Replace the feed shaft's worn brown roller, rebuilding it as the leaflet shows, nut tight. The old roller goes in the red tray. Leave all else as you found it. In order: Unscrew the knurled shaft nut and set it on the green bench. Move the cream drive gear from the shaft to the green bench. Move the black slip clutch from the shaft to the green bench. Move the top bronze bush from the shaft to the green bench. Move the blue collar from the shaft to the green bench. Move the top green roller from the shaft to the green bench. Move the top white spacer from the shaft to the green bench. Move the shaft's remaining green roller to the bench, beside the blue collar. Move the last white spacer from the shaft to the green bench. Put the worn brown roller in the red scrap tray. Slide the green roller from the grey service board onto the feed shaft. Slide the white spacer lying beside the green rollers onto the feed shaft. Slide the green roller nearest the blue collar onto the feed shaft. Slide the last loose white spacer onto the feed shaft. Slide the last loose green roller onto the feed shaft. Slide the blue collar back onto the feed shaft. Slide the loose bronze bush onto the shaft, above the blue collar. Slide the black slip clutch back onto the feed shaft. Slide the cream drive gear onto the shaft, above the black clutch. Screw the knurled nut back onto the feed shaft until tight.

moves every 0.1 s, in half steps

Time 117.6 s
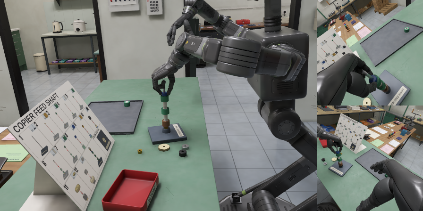C521 R528555596513591460405500469096t515488623i521606624m504606625r487607622l472604602e594547674 L501592518504598517597500477007t516469624i516438625m506456572r490460564l479460558e548542428

Lt501487496i502512496m500500497r500500497l501500497
Lm500500497r500500497
Lm500500497l501499498
Lm500500497r500500497l500500498
hold
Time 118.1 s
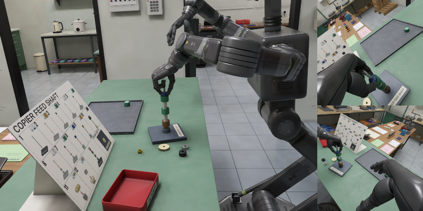C521 R528555596513591460405500469096t515488623i521606624m504606625r487607622l472604602e594547674 L501592518504598517597500477006t515468624i516438625m507456568r490460560l479460554e548542428

Lm500500497r500499497l500500498
L502492498
L502480498m500500497l500499498
L502460500
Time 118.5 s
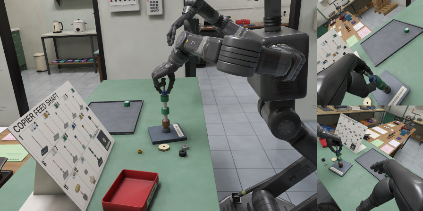C521 R528555596513591460405500469096t515488623i521606624m504606625r487607622l472604602e594547674 L501591517504598517597500477006t515468624i516438625m507456565r490459557l479460552e548542428

L502434500m500499498r499499499
L502414500
L502402498e510458510
L500410490m500499499r500498499l500499499e516462503
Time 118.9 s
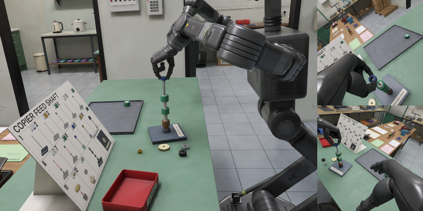C521 R528555596513591460405500469096t515488623i521606624m504606625r487607622l472604602e594547674 L501576518504598517597500478006t515468624i516438625m507455563r490459557l478459552e549536429

L497426473
L492456446
L487488416
L484522403
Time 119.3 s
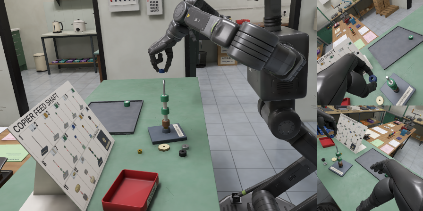C521 R528555596513591460405500469096t515488623i521606624m504606625r487607622l472604602e594547674 L500566509504598517597500477007t515468624i516438625m507454563r490457556l478458551e555536424

L486552404
L489576420
L490592435e542550461
L492600448e536544470
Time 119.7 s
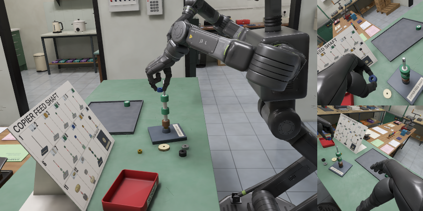C521 R528555596513591460405500469096t515488623i521606624m504606625r487607622l472604602e594547674 L497580493504598517597500477007t515468624i516438625m507454563r490457556l478458551e563546415

L493602452e533540476
L494602454
L493604452
L492604456
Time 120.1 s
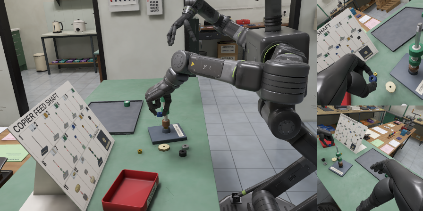C521 R528555596513591460405500469096t515488623i521606624m504606625r487607622l472604602e594547674 L495602482504598517597500477007t515468624i516438625m507454563r490457556l478458551e570554410

L493606460
L495608471
L497610481
L500602490
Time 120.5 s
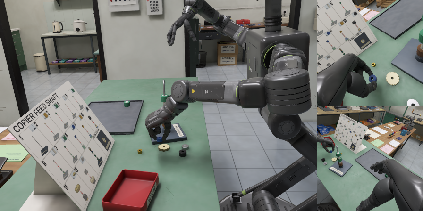C521 R528555596513591460405500469096t515488623i521606624m504606625r487607622l472604602e594547674 L494623477504598517597500477007t515468624i516438625m507454563r490457556l478458551e572560409

L501586496e484514507
L500562500e484508507
L500540502
L502520500t501494498i500506498
